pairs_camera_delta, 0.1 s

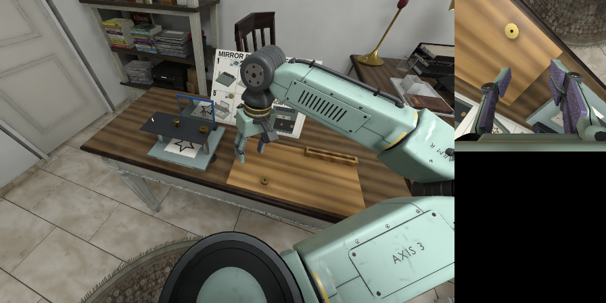R 70 -1 515, 0 65 76, -93 29 -24, 58. Base. Camera 519, 0 -66 -75

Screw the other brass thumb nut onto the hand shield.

position x=+35 y=+35 z=+7 rotation rx=-0.6 ry=-9.8 rz=-11.5 | base forward=+0 left=+0 turn_left=+0.0
